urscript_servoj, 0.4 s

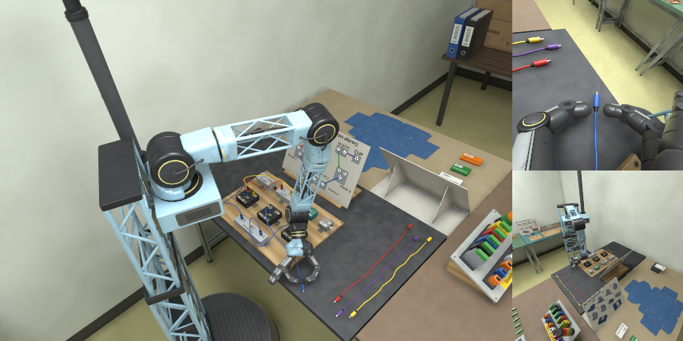R joints 0 89 5 106 -83 51 -81, 408 -163 23, -26 -73 -64, -96 22 15, 17, tips 0 -21 158, 30 124 157, 0 19 160, -30 125 157. Torso joints 846. Camera 100 -960 1393, 17 74 -66, 94 -32 -11
servoj([0.0058, 1.5495, 0.0806, 1.8582, -1.4438, 0.8978, -1.4116])
rq_move(227)
set_thumb([0.000, -0.021, 0.158])
set_index([0.030, 0.124, 0.157])
set_middle([0.000, 0.019, 0.160])
set_ring([-0.030, 0.125, 0.157])
set_torso([0.846])

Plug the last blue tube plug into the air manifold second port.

servoj([0.0169, 1.5586, 0.0744, 1.8543, -1.4600, 0.8936, -1.4068])
set_middle([0.000, 0.018, 0.160])
set_ring([-0.030, 0.124, 0.157])
